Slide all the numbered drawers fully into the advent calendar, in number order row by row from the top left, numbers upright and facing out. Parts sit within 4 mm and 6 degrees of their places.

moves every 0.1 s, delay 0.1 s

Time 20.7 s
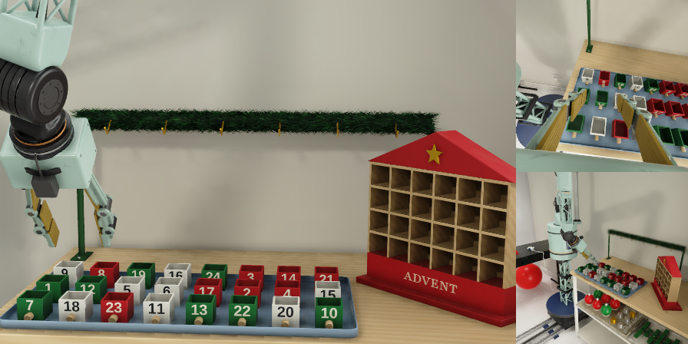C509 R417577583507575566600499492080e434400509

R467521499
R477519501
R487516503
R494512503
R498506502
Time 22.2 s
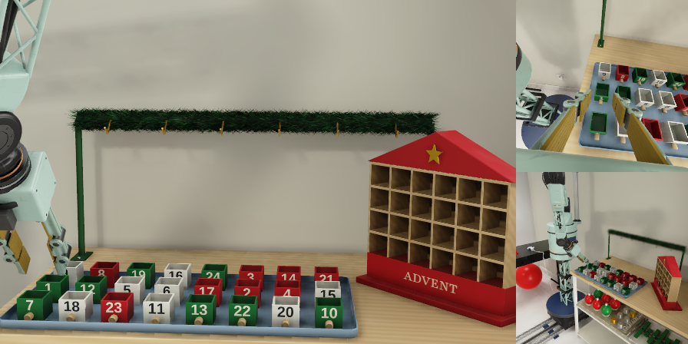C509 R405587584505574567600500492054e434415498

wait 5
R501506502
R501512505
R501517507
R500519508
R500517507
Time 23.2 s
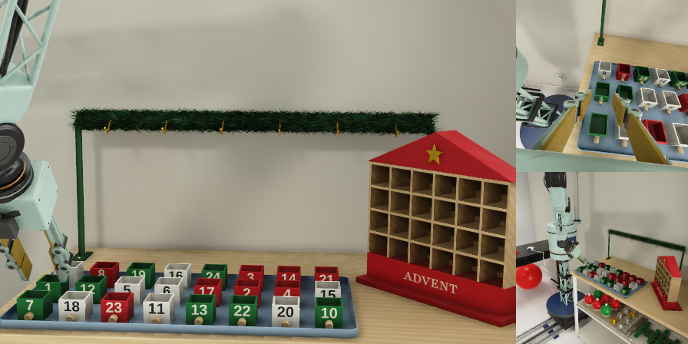C509 R406593586505574567600500492054e438423499

R501514505
R500508503
R500505501
hold
hold
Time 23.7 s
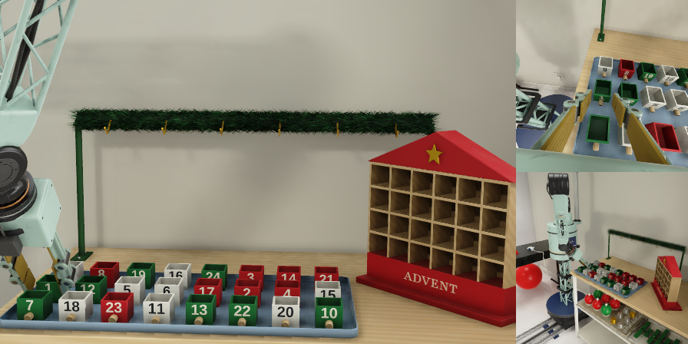C509 R406598589505574567600500492054e440429499

hold
R500500500500500500460
R500500500500500500460
R500500500500500500460
R500500500500500500460
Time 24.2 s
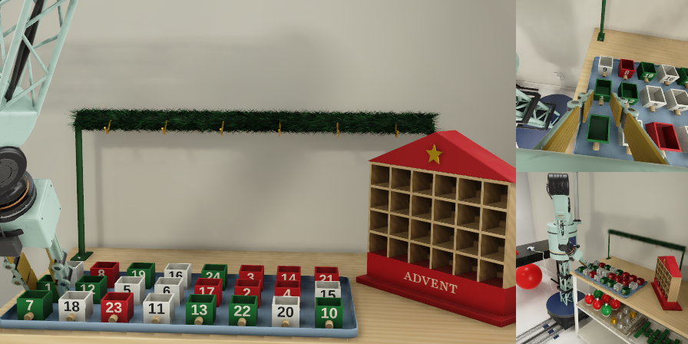C509 R406598588505574567600500492043e440429499

R500500500500500500490
R500500500500500500490
R500500500500500500490
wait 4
R500493499
R500485497
R499475495
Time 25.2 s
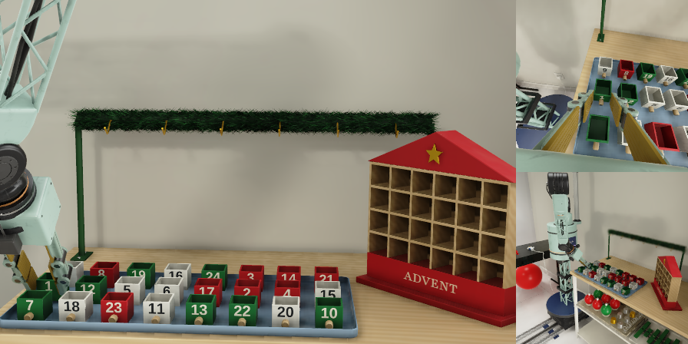C509 R406595588506574567600500491043e439425499

R501468494
R509464494
R519465497501500500500
R533471502501503500500
R544476505502505500500
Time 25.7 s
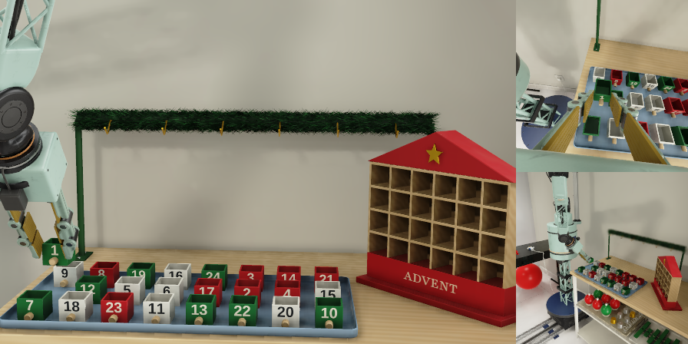C509 R414577586507575566599500489043e435401509

R550482508503508499500
R553486509503510498500
R554488509503512496500
R553489509503513496500
R553490508503513497500
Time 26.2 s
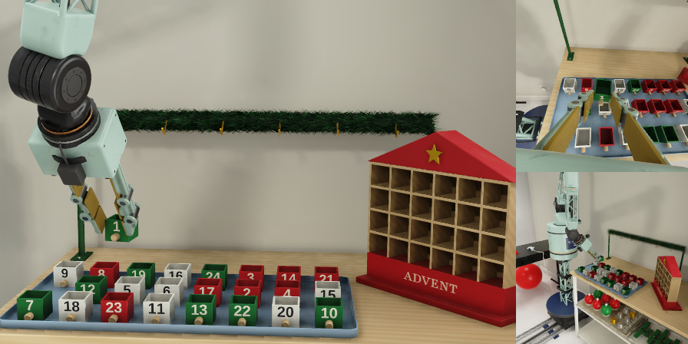C509 R441570590518573566596501473043e440390526

R553489508503513497500
R553489509503513497500
R553489509502513497500
R553490509502513497500
R553489509502513497500
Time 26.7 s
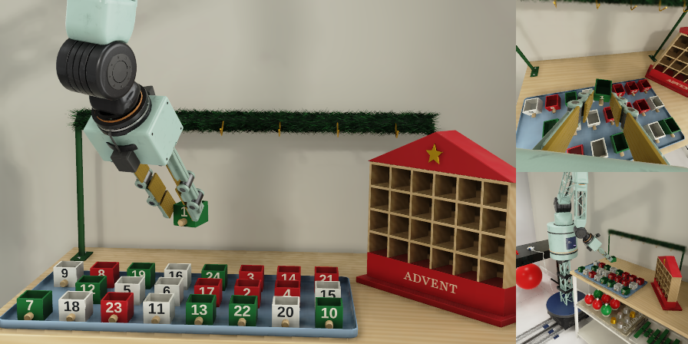C509 R470564594532571563589501454043e444386540

R553489509502513496500
R553489510502513497500
R554489509502513497500
R553489509501513497500
R553489509501513497500
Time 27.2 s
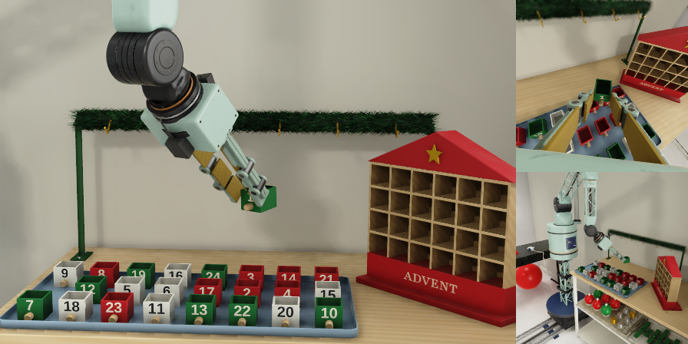C509 R498558598547568556577501436043e448383554

R553489510501513497500
R553490511501512497500
R552491512501510497500
R549492514501508498500
R544494514500506498500
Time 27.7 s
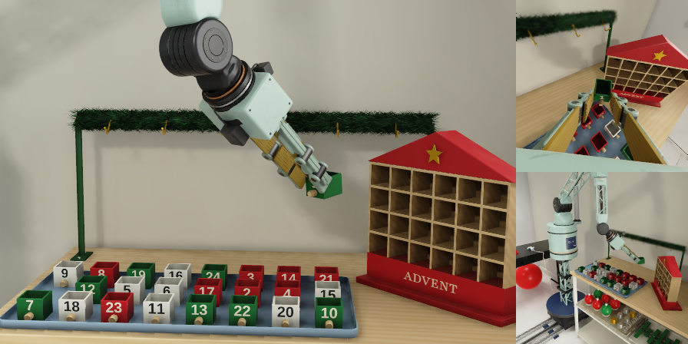C509 R526553603557566549564501423043e452382568

R535497515
R526500515
R518501512
R511502508
R505501504
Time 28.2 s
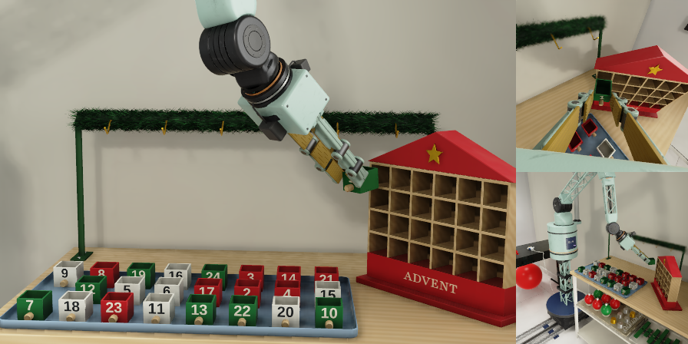C509 R539553610559566547562500422043e455384576

hold
hold
R500501500
hold
hold
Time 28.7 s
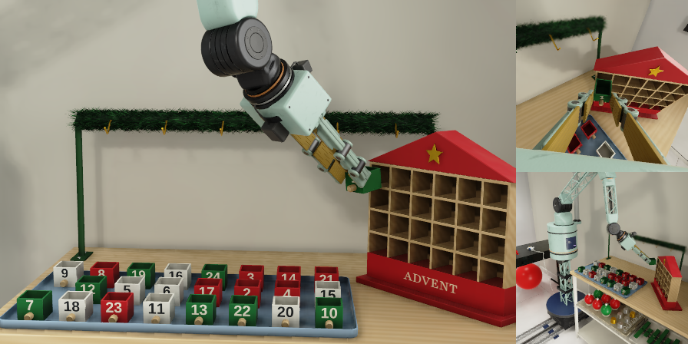C509 R539553610559565547562500422043e455384576

R500501500
hold
hold
hold
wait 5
R503499502500501500500
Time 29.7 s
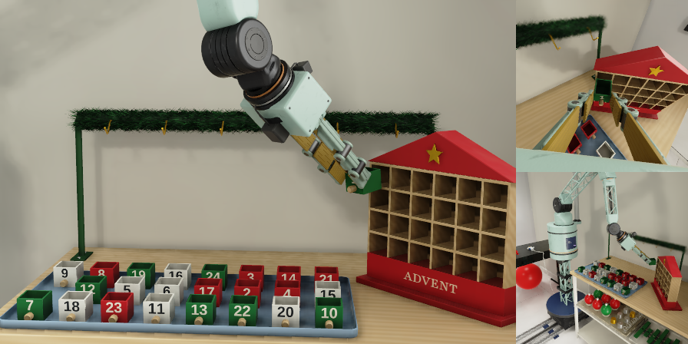C509 R539553610559565547562500422043e455385576

R505498504
R506499505
R507499505
R507500505
R506500505
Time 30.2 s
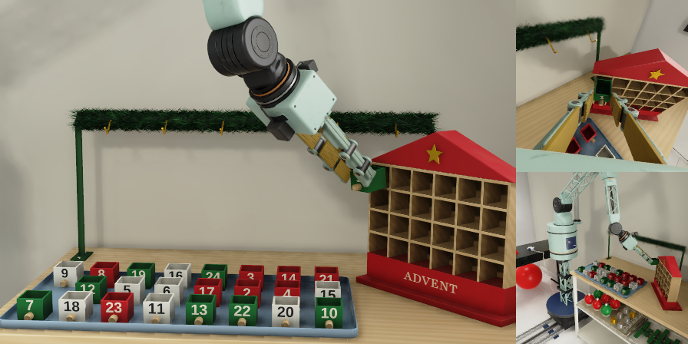C509 R543553612560566546561500421043e456385579

R504499504499501501500
R504499504498501502500
R506498506497500503500
R509497507497500504500
R511496508496500505500
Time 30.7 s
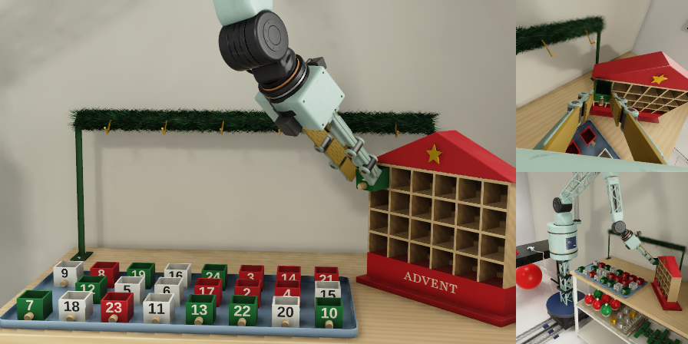C509 R546552615557569544561500421043e455383583

R512497509496500504500
R511498508497501503500
R507499505
R503500503
R501500501
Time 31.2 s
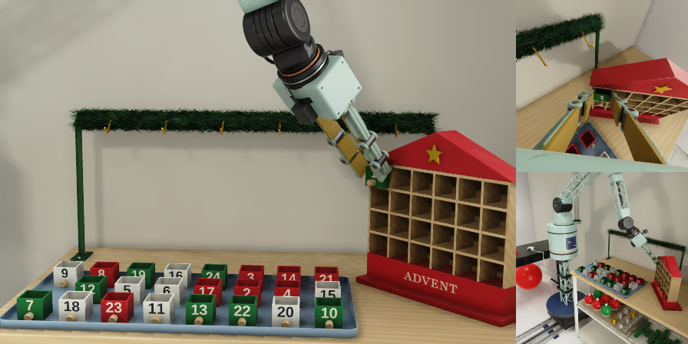C509 R550551619553574541561500421043e455382588

R500500500500500500500
R500500500
hold
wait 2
R500499500
hold
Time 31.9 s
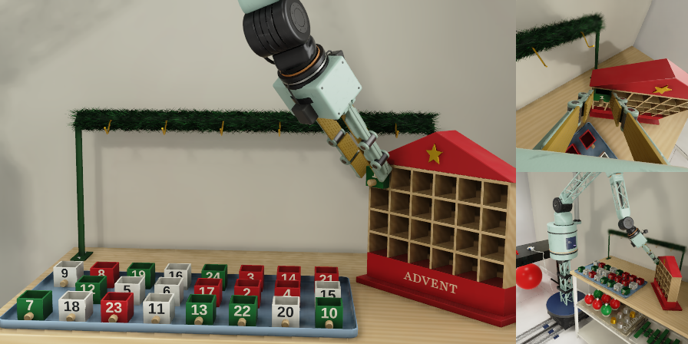C509 R550551619553574541561500421043e455382588

hold
hold
R500500500500500500511
hold
hold
hold
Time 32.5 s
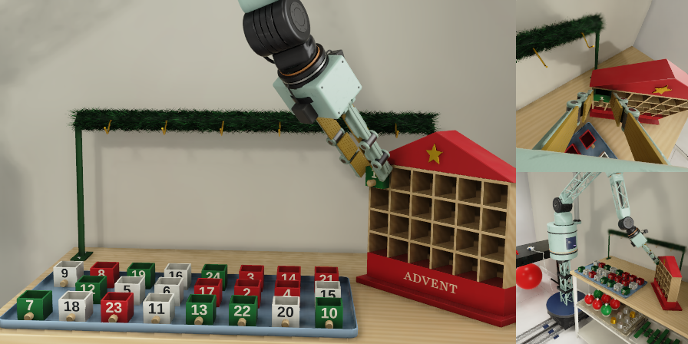C509 R550551619553574541561500421054e455382588

hold
hold
R497500498
R493500495
R488500494
R485503495
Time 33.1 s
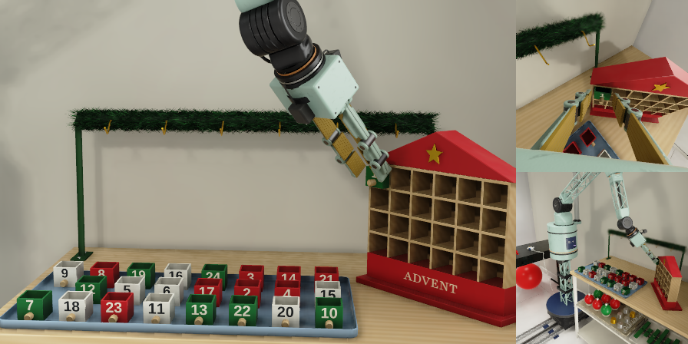C509 R548551617554574541561500420054e454381587

R483511501
R482518506
R485517510
R490511510
R498505509
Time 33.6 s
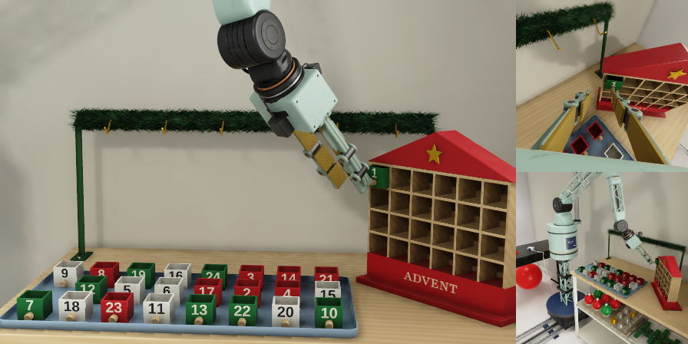C509 R540557620554574541561500420054e456383589

R505502507
R507500506
R507499506
R506500505
R504500503
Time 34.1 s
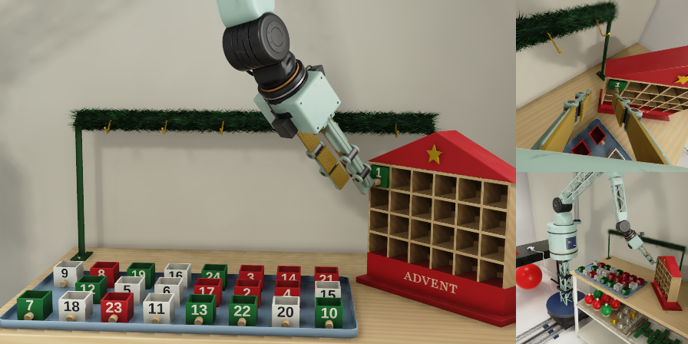C509 R543558623553574541561500421054e457384591

hold
hold
R500500501
hold
R499500499
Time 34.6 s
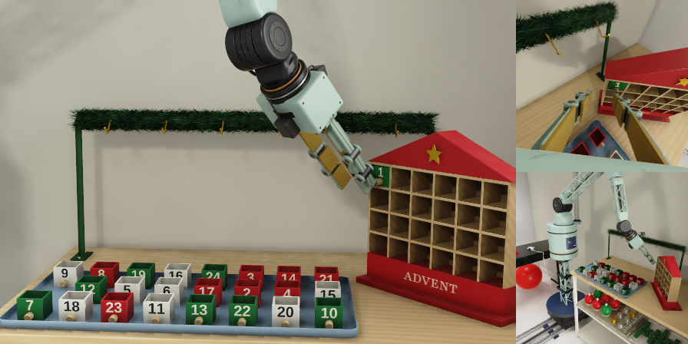C509 R543558624553574541561500421054e457384592

R495499495
R489498491500499500500
R481499484
R474502476500497500500
R469507471500492500500
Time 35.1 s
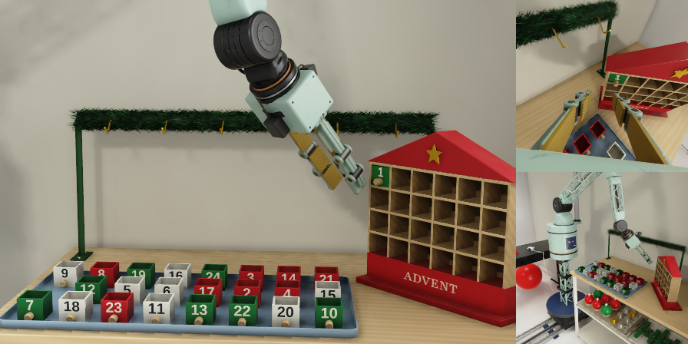C509 R535558617553574541562499422054e455382586

R468511469501487501500
R470515469501483501500
R470517469501481501500
R471519470500480501500
R472520470500480502500
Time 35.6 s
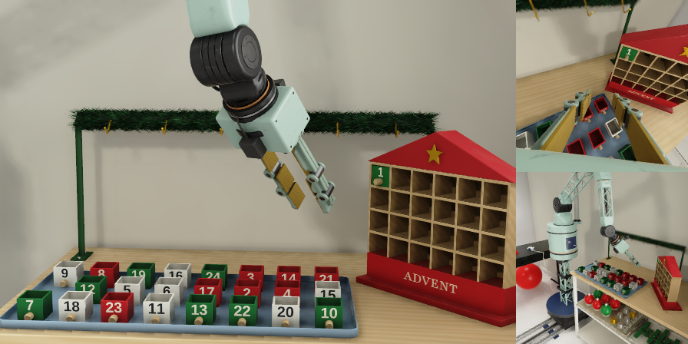C509 R519565601540574555582498443054e455389563

R472520470500480502500
R472520470500480501500
R472521470500480501500
R472522471500481502500
R473524472500482502500
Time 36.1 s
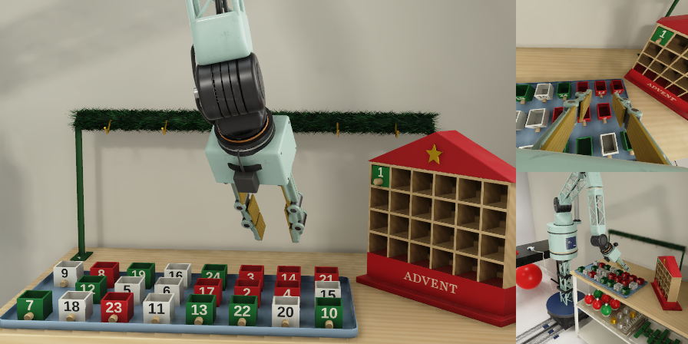C509 R503576585517574565597499475054e455401544

R475524475499485501500
R479523481499489501500
R485521487499494501500
R491518494
R496513499
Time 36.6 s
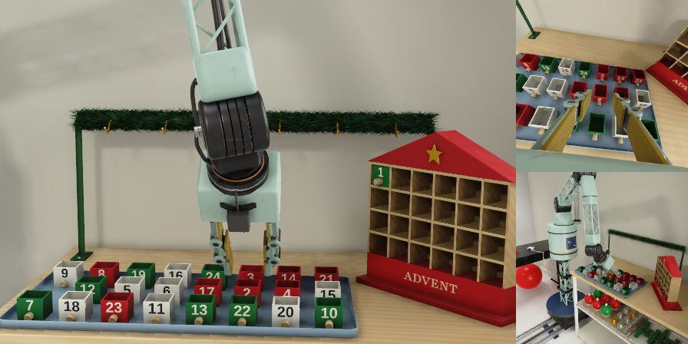C509 R493587577506574567600500492054e457412535

hold
R500502500
hold
hold
R501505502
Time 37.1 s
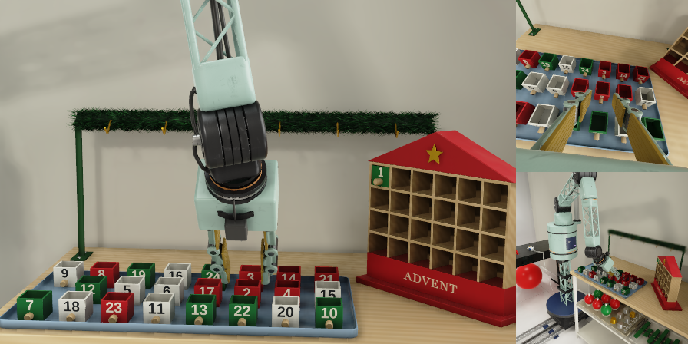C509 R493589577506574567600500492054e457413535

R500511505
R501518507
R501521508
R500519507
R500514505
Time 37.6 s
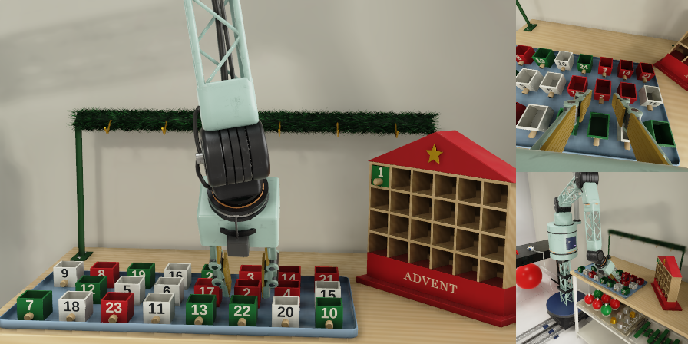C509 R493598580505574567600500492054e461421536

R500508503
R500505502
hold
hold
hold
